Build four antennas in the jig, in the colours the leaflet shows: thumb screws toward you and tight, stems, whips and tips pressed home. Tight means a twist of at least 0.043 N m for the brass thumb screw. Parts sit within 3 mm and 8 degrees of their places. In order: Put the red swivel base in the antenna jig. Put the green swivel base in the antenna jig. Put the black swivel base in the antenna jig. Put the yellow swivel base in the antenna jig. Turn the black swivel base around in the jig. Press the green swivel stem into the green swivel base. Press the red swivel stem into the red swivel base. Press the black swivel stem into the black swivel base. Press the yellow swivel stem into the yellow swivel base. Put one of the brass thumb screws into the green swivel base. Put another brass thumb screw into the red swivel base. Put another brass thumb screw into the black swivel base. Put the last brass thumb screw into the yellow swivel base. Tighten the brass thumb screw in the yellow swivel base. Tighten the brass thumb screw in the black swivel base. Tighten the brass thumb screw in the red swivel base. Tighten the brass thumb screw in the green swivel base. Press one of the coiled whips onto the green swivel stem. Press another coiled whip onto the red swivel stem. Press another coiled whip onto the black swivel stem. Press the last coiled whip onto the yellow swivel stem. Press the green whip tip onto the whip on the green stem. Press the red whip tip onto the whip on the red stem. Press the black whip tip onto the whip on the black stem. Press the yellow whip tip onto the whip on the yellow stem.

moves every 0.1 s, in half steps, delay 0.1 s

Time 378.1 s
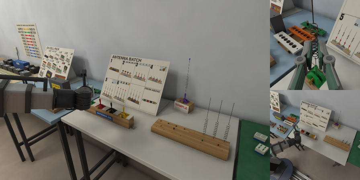C524 R437581441482518597598499519009e426564376

R501504503
R501500503
hold
hold
R500500500
hold
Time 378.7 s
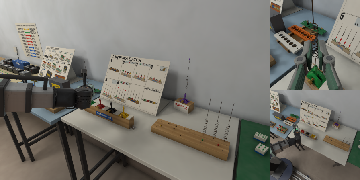C524 R437581442482520596598500519009e426563376

hold
R500500500500500500517
hold
hold
hold
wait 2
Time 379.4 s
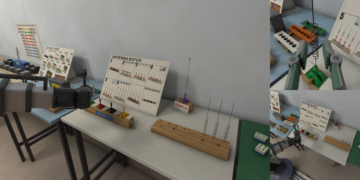C524 R437581442482520596598500519026e426563376

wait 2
R502500484
R507500464500500500508
R522502438500502500500
R540506419500506500500
R568512402498510499500
R596518391497516501500
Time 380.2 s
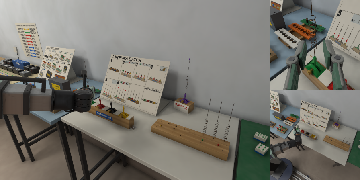C524 R440582432483520597599500517034e429564367

R621522386497520501500
R636526388497524501500
R643526391498526499500
R648528395498528499500
R651528398498530499500
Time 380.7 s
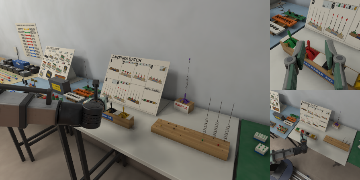C524 R464586411497521598600500503034e444567349

R655530399498532499500
R654530401498534499500
R656530402500536500500
R657530404500536500500
R658530407500536500500
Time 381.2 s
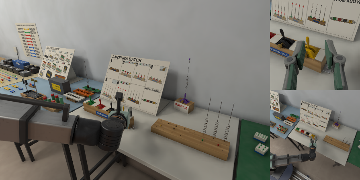C524 R493591392517522596598500482034e461573334

R660530410500534500500
R661530412500534500500
R661530417500532500500
R663530422500532500500
R667530430500530500500
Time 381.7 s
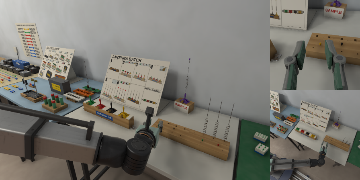C524 R521596377536522591593500463034e477577325

R671528442500528500500
R668526465501524498500
R656522490501520498500
R622516511501514498500
R584508526500510500500
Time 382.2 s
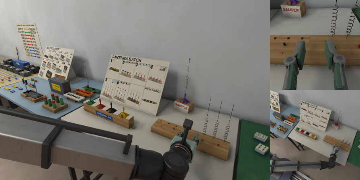C524 R556602367552521583585500447034e504584321

R546502524
R521500517
hold
hold
hold
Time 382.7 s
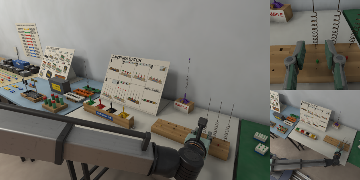C524 R564603370555521581583500444034e509584324

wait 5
R506500511500500500492
R515500521
R521500530
R524500533
R520500531
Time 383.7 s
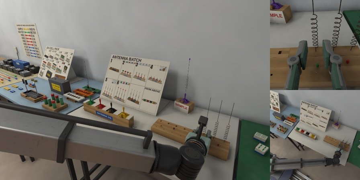C524 R566603373555521581583500444026e512584327

R519500529
hold
hold
R503500503
R502500501500500500474
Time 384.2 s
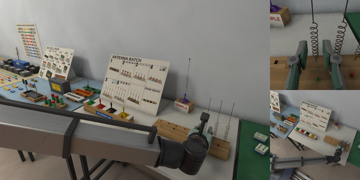C524 R569603377555521581583500444026e514584331

hold
R500500500
hold
hold
hold
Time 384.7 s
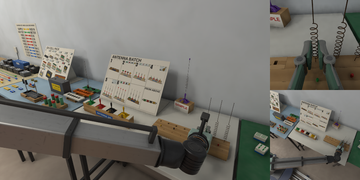C524 R569603377555521581583500444009e514584331

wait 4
R497500501
hold
hold
R497484501
R497466501
R497442501
R492428503
R468420516500496500500
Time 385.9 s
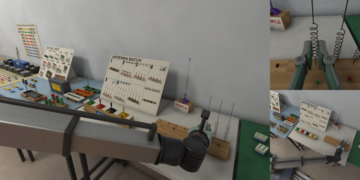C524 R569599377555521581583500444009e514581331

R437412529500494500500
R400418547500488500500
R372426560500486500500
R354436568500482500500
R344448570500480500500
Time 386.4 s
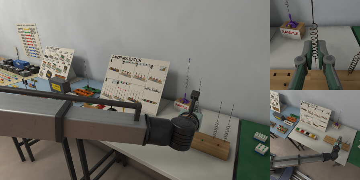C524 R557584383551521583585500448009e503567335

R341456573500478500500
R338460574500476500500
R335464576500476500500
R335468576502474501500
R335470576502474501500
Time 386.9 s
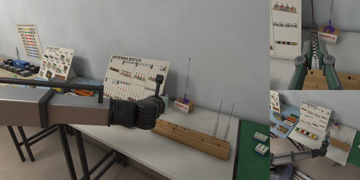C524 R526575397539522589592500460009e479558344

R335472576502474501500
R334474575500474500500
R334478575500476500500
R334482575500476500500
R334486575502478501500
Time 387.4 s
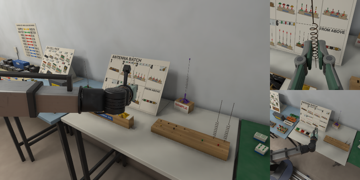C524 R491569413522521595597500477009e452553355

R334494575502478501500
R336504574502480501500
R354522566500484500500
R378538554500488500500
R420546535500492500500
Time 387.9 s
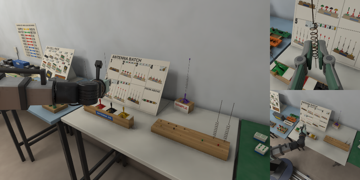C524 R463569426511521597599500489009e433553363

R454548519500494500500
R480534507
hold
R497508501
hold
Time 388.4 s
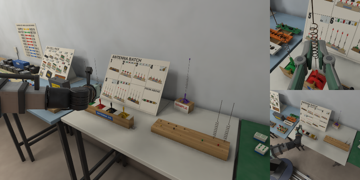C524 R452576431507520598600500493009e426559366

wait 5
R503502499
R503506499
R503512499
R503514499
R503516499
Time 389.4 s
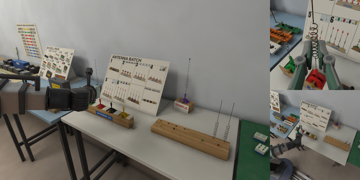C524 R453577431507521598600500493009e426560366

R500516500
R500516500
R500516500
R500516500
R500516500
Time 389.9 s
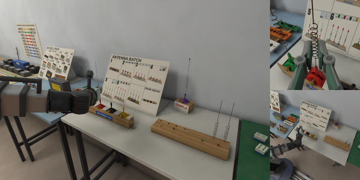C524 R453580431507521598600500493009e426562366

R500514500
R500516500
R502518501
hold
R501514503
